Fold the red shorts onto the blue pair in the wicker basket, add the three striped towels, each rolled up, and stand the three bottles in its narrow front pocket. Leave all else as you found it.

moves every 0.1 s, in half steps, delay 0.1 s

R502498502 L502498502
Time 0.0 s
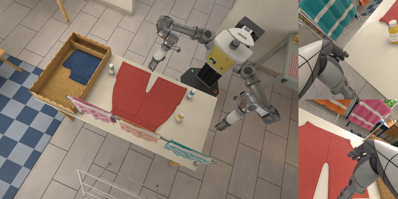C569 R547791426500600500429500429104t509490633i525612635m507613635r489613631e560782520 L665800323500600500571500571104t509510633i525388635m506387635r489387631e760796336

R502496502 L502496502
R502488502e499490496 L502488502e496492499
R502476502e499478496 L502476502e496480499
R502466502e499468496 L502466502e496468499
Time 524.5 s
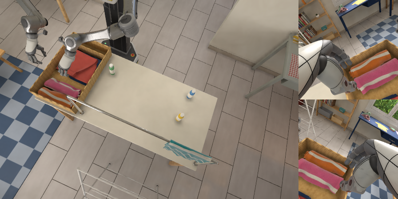C569 R347775415516598493462500408043t514521634i525581635m506580635r488581632e306707520 L389775397484598507539500592043t514479634i525420635m507419635r488419632e493705440

Re503496496
hold
hold
hold
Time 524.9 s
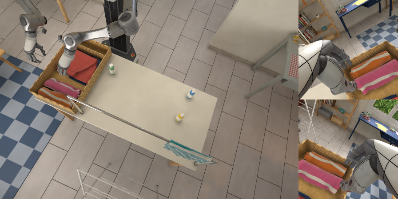C569 R347774415516598493462500408043t514521634i525581635m506580635r488581632e306706520 L389774397484598507539500592043t514479634i525420635m507419635r488419632e493704440

L501496504
R501498506498502498500r500497500 L505498505499498504500t500497500i500502500m500503500r500503500
R497502510495504493500t500505500i500497500m500498500 L510500503501494510500t500496500m500501500
R494506515490510486500t500501500i500498500 L518504505502490516500t500499500i500501500m500501500r500501500
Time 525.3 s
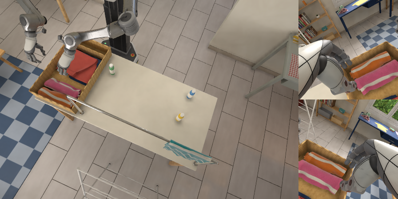C569 R347774415518598492461500408043t514521634i525581635m506580635r488579632e305707521 L390774398481598507537501593041t514478634i525421635m506421635r488421632e495706440

R491508519485514480500t500502500m500499500 L525508506505486525500t500499500m500501500r500501500
R489508523481516477500t500506499i500496499m500497499 L529510506504484529500t500495500i500503500m500503500
R488510525481516475500t500501500i500499500m500499500 L531510507504484529500t500499500i500501500m500501500
R488512525481516475500t500499500 L531512507506484531500t500495499i500503499m500502499
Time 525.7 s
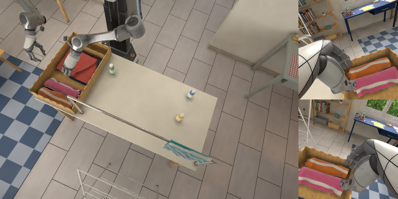C569 R345775418530593478451496413034t515526634i525577635m506577635r488578632e298717531 L394776398463593506527504596035t515474634i525423635m506423635r488422631e508715441

R489514523481516475500 L529512506506484531500t500502500i500499500m500499500
R491514523481516475500 L529512506504484531500e546558519
R489512523481518475500 L529514506504484531500
R491512523481516475500e494562542 L529514508506484531500
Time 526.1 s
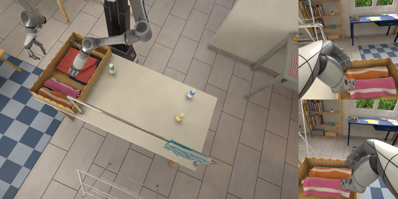C569 R343778422543582462439494421037t514524634i525577635m506578635r488578632e294730542 L400778399443582503513506599036t514475634i525423635m506422635r488422631e519728446

R491514523481516475500e498564542 L529514506506484531500t500501500
R491514523482516473500 L529512506504484531500
R491514523482516473500 L527514508504484531500
R493514523481518475500 L527514508504482531500
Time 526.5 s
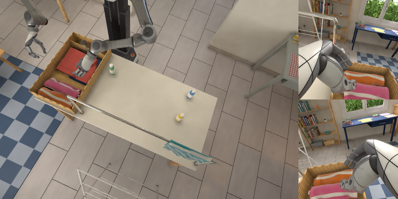C569 R341780426551567446429497429037t514524634i525577635m506578635r488578632e294744552 L405780400426567497500504600037t514476634i525423635m506422635r488422631e528743453

R493514523481518475500 L527514508503482533500
R491514521481516475500 L527514510503484533500
R493514521479516475500e533582541 L525514510504484531500e510596560
R493516521479518475500e544592543 L525514508506484531500e500606571
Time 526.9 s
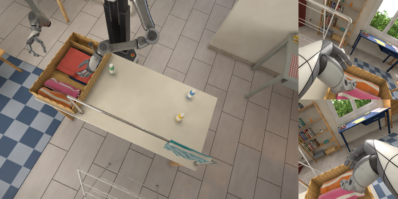C569 R339782430554549431421502439037t514524634i525577635m506578635r488578632e299761563 L411782401413549489487499599038t514476634i525423635m506422635r488422631e533761465

R493516521481518475500e561604543 L525516508505482533500e488610581
R493514519483516477500e567598538 L523514505502484529500e481598578
R494510515486514484500e561578527 L520510505501486522500e477578563
R497506510491508491500e544550514 L512506504502492514500e480550542
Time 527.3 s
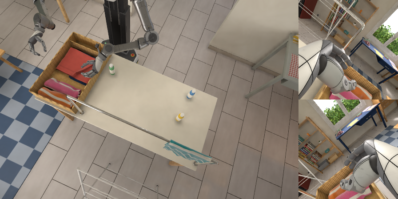C569 R337785434552530420415509448037t514524634i525577635m506578635r488578632e311780571 L416785401407530480476492597038t514476634i525423635m506422635r488422631e532780480

R499504504495504495500e524524503 L504504503501496506500e487524518
hold
hold
hold
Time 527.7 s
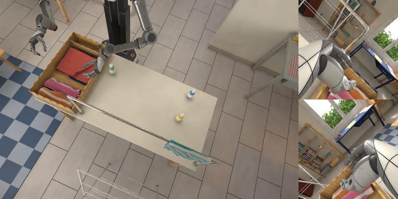C569 R337785434550526418414510450037t514524634i525577635m506578635r488578632e313783572 L416785401406526477474490596038t514476634i525423635m506422635r488422631e530783483

B500501500
B500504500
B501509500
B501514500
